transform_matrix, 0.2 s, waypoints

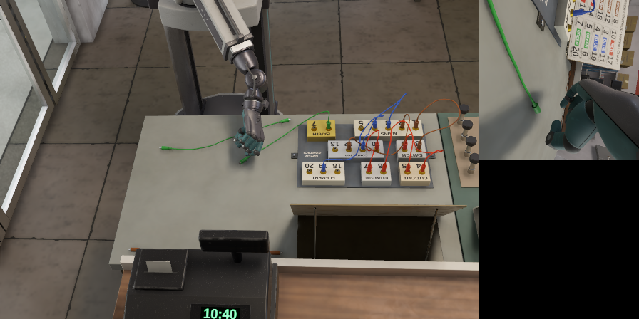R 589 206 48, 48 -60 -64, 78 63 0, 12, tips 17 26 104, 18 70 105, 7 36 86, -8 32 79, -18 32 70. Base. Camera 1809 494 1484, -63 -15 -76, -13 99 -9
matrix: -0.402 0.778 0.483 0.589 0.497 0.629 -0.598 0.206 -0.769 0.000 -0.639 0.048; gripper: 0.012; thumb: 0.017 0.026 0.104; index: 0.018 0.070 0.105; middle: 0.007 0.036 0.086; ring: -0.008 0.032 0.079; little: -0.018 0.032 0.070
base: 0.000 0.000 0.000

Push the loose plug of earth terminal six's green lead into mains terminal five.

matrix: -0.397 0.783 0.479 0.590 0.500 0.622 -0.603 0.204 -0.770 0.000 -0.638 0.029; gripper: 0.008; thumb: 0.018 0.027 0.104; index: 0.018 0.069 0.105; middle: 0.007 0.036 0.087; ring: -0.008 0.032 0.078; little: -0.017 0.032 0.070
